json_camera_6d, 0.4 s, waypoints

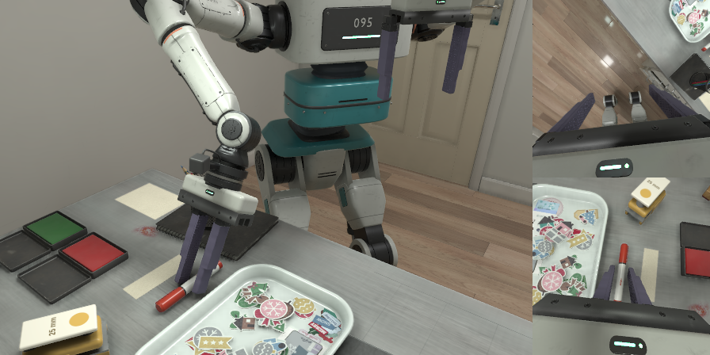R -124 171 721, -31 95 4, -79 -28 54, 30. L 278 -163 799, 0 89 46, -96 13 -26, 128. Camera 501, 0 -89 -46
{"right": {"position": [-0.124, 0.171, 0.721], "rotation": [-0.526, -0.132, -0.840, -0.793, -0.281, 0.541], "gripper": 0.030}, "left": {"position": [0.278, -0.163, 0.799], "rotation": [0.290, 0.441, -0.849, -0.957, 0.132, -0.258], "gripper": 0.128}}

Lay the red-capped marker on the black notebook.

{"right": {"position": [-0.124, 0.172, 0.722], "rotation": [-0.526, -0.131, -0.840, -0.793, -0.281, 0.541], "gripper": 0.016}, "left": {"position": [0.278, -0.163, 0.799], "rotation": [0.290, 0.441, -0.849, -0.957, 0.133, -0.258], "gripper": 0.128}}
